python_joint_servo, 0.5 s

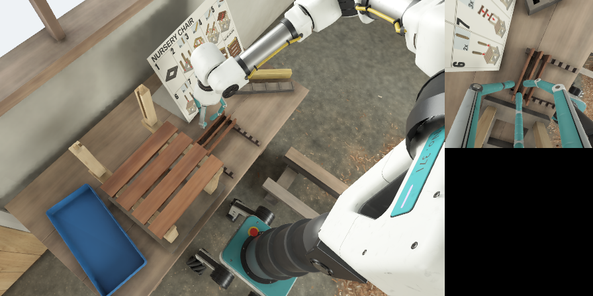R joints 58 45 -101 105 56 -65 -101, 462 -192 88, 0 0 -100, -99 15 0, 24, tips 0 -18 200, 16 9 200, -16 9 199. Torso joints 470. Base. Camera 176 205 966, 18 -36 -92, -79 -60 8
arm.servo_j([1.005, 0.789, -1.766, 1.834, 0.978, -1.140, -1.766])
arm.gripper.move(0.024)
arm.move_thumb(0.000, -0.018, 0.200)
arm.move_index(0.016, 0.009, 0.200)
arm.move_middle(-0.016, 0.009, 0.199)
torso.move(0.470)
base.move(0.000, 0.000, 0.000)

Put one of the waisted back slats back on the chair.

arm.servo_j([0.952, 0.746, -1.832, 1.704, 0.937, -1.016, -1.926])
